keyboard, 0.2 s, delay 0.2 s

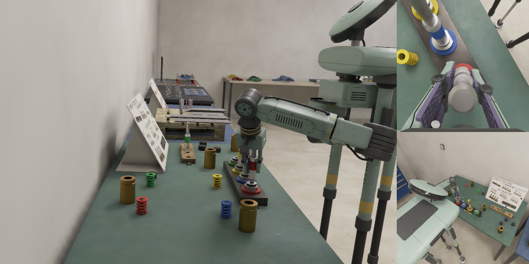R 200 368 1153, 18 91 38, 91 -1 -42, 24. Base. Camera 485, 1 22 98, 100 -5 0

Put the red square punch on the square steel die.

> f1 x24
